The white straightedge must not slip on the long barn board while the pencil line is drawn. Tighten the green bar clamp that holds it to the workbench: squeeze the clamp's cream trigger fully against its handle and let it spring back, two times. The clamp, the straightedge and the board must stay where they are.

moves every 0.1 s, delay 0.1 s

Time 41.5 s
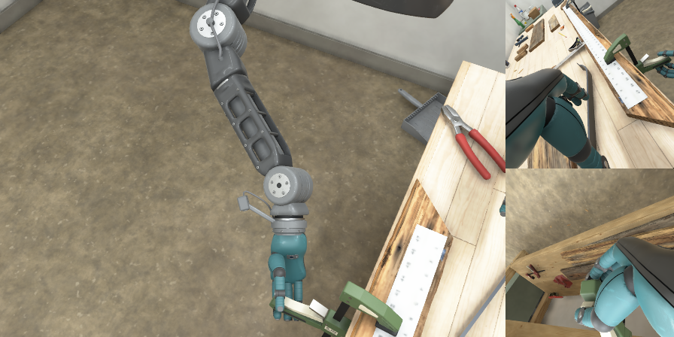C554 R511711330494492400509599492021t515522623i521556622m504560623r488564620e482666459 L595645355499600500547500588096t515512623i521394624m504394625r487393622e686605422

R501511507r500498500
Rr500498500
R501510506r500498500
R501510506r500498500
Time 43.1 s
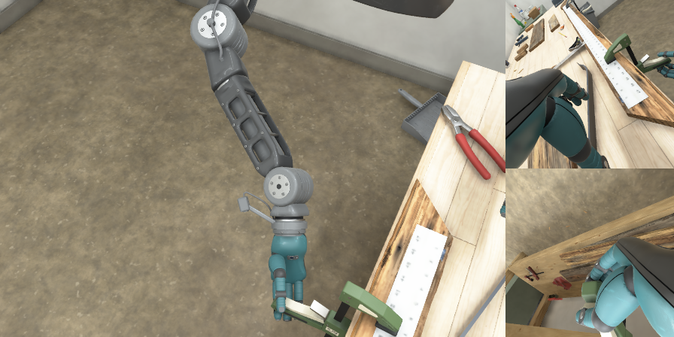C554 R512712330494493400510599493021t513521624i520556623m505560622r488558620e483666459 L595645355499600501547500588096t515512623i521394624m504394625r487393622e686606422

Ri500489495
R501514507
R501513507
hold
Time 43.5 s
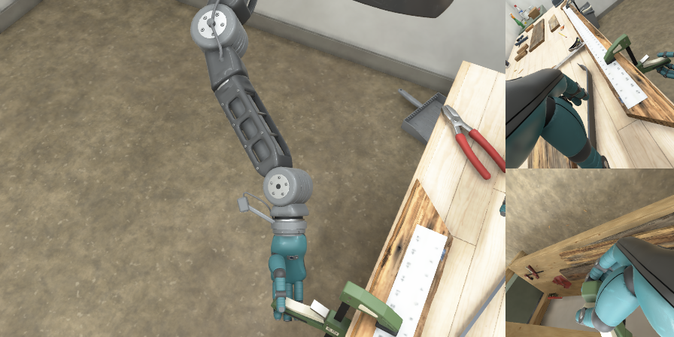C554 R512712330494493400510599492021t513521624i521555622m505560622r488559621e483666459 L595645355499600500547500588096t515512623i521394624m504394625r487393622e686605422

R501512507
R501511507
R501510506
R501510506
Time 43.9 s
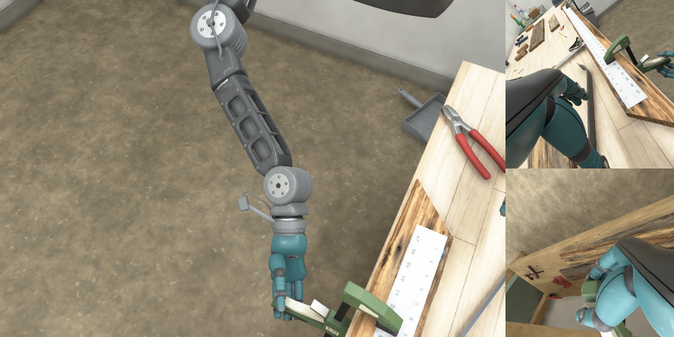C554 R512711330494493400510599492021t513522624i521555622m505560622r488559621e482666459 L595645355499600500547500588096t515512623i521394624m504394625r487393622e686605422

R500508506502501500500t503523494i500494498m500498499
R499503507503502500500t500499500i500499500m500499500
R498498506503502500500t500497500i500502500m500502500r500502500
R498492504t500496500i500503500m500504500r500505500
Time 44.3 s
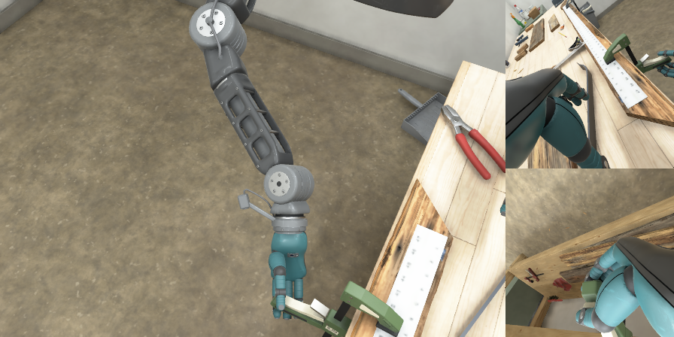C554 R511711331493495400510599495024t513519624i521557623m505561623r488560621e482666459 L595645355500600500547500588096t515512623i521394624m504394625r487393622e686605422

R499488501t501495500i500512501m500511501r500514500
R499487499t502487499i500527501m500525501r500523500
R500488500t503475499i499543499m500535500r500535499
R500492503t504471496i499547493m500544496r500532500
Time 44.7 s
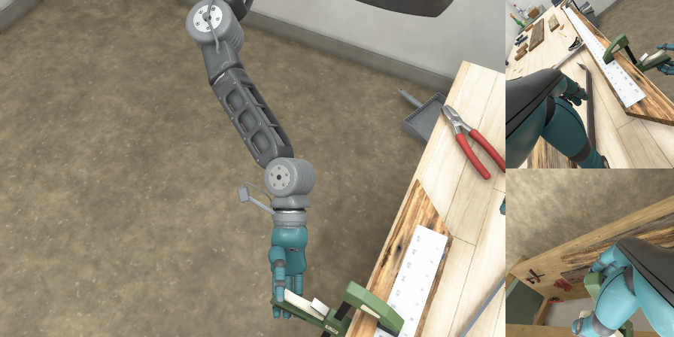C554 R511706331492496400510599495059t513505624i521578625m505580625r488579621e480663459 L595645356500600501547500588096t515512623i521394624m504394625r487393622e686605422

R501496510t502481497i500522497m500523499r500520500
R501498520t500496499i500502500m500506501
R502501532t499504501i500492503m500494502r500503500
R503503542t499505502i500495502e472509524
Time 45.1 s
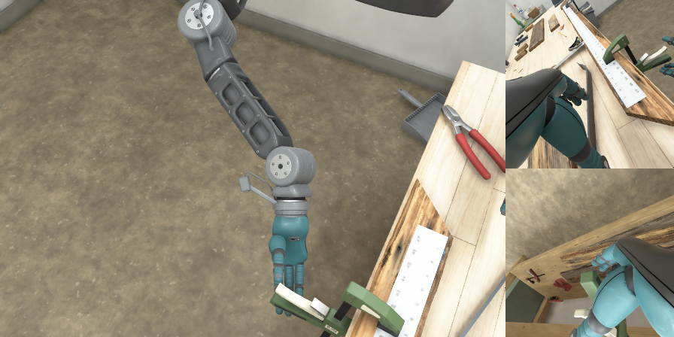C554 R511704336492496400510599495096t516483621i521609623m505610624r488605622e476664461 L595645356500600501547500588096t515512623i521394624m504394625r487393622e686605422

R503503544e472504523
R503502537e474486512
R504501530e477462498
R506500525e484434484
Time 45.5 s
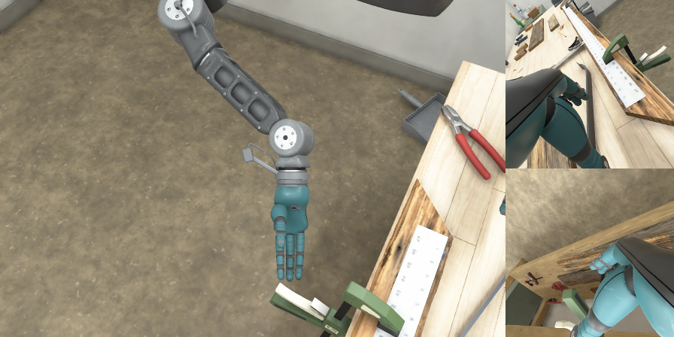C554 R513705353492496400510599495096t515487623i521604625m505607625r488606621e465664469 L595645356499600501547500588096t515512623i521394624m504394625r487393622e686605422

R507501521500499499500e500415473
R498501516501500500500e512418474
R492501510e510451487
R494500505
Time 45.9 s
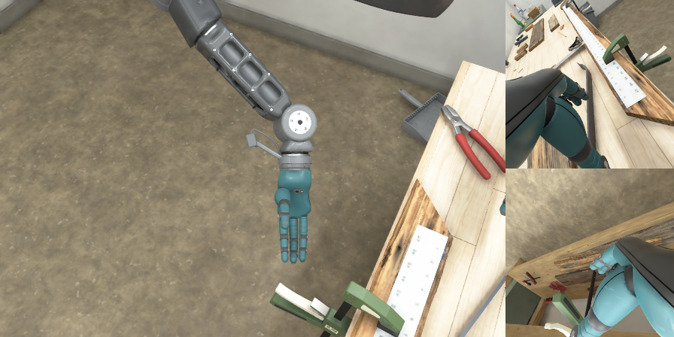C554 R514705361492496400510599495096t515487623i521604625m505607625r488607621e463635461 L595645356500600500547500588096t515512623i521394624m504394625r487393622e686605422

R499501502501501500500
hold
hold
hold
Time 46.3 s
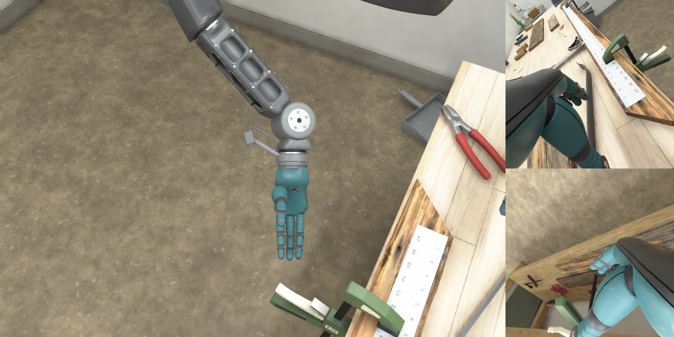C554 R513705362491497400510599496096t515487623i521604625m505607625r488607621e464631460 L595645356500600501547500588096t515512623i521394624m504394625r487393622e686605422

hold
hold
hold
R500500500
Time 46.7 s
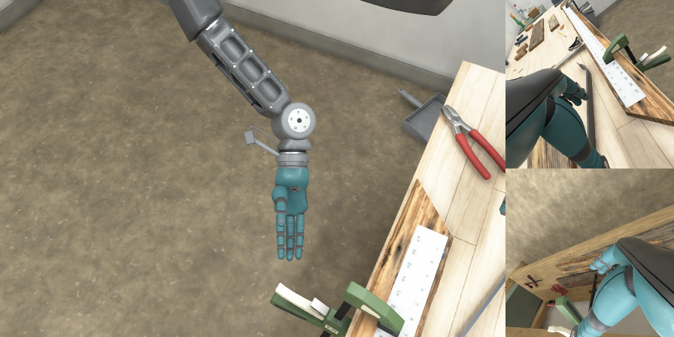C554 R513705362491497400510599496096t515487623i521604625m505607625r488607621e464631460 L595645356500600501547500588096t515512623i521394624m504394625r487393622e686605422

hold
hold
hold
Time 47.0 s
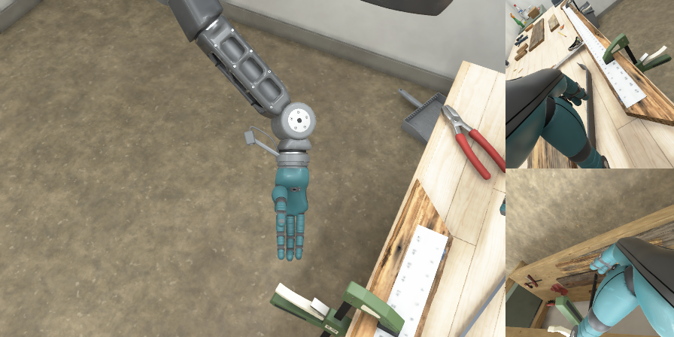C554 R513705362491497400510599496096t515487623i521604625m505607625r488607621e464631460 L595645356500600500547500588096t515512623i521394624m504394625r487393622e686605422

hold
hold
hold
hold
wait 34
done
